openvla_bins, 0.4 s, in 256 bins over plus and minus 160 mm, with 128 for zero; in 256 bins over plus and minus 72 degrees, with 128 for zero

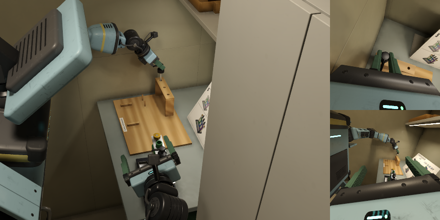R -50 105 969, -26 -53 81, 91 -41 2, 110. L -19 -205 1737, 58 45 68, 41 56 -72, 20. Base. Camera 1081, 2 -80 -60

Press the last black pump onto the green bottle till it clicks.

128 128 128 128 128 128 255 129 93 86 128 129 129 1 128 128 128
